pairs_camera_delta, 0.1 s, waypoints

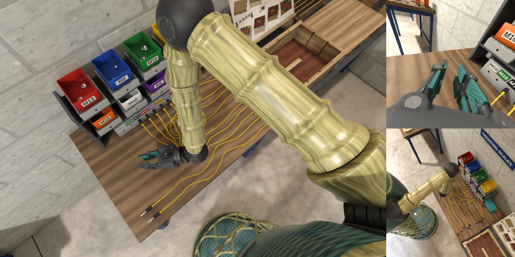R -192 134 907, -89 22 41, -4 -91 40, 25. Camera 984, -2 -40 -92

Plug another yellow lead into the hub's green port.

position x=+8 y=+40 z=-19 rotation rx=-0.2 ry=-5.5 rz=-12.3
